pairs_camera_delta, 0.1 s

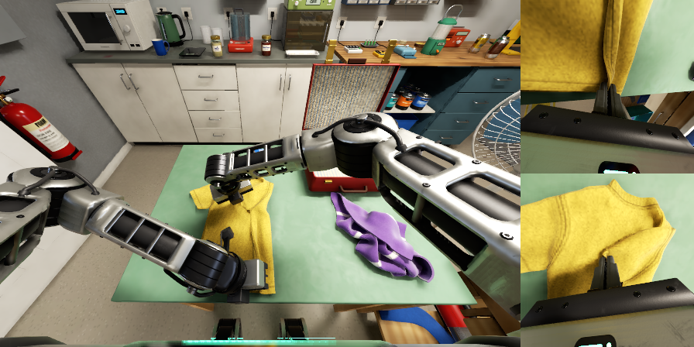R -71 83 587, 11 43 89, 92 -38 7, 2. L -2 273 429, 42 60 68, 91 -28 -32, 3. Base. Head 0 49. Camera 525, 0 -66 -75

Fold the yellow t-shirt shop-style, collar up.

R: position x=-2 y=+4 z=-2 rotation rx=+0.0 ry=+0.2 rz=-0.2 grip=-1 | L: position x=+0 y=+0 z=+0 rotation rx=+0.0 ry=+0.1 rz=+0.0 grip=-1 | base forward=+0 left=+0 turn_left=+0.0
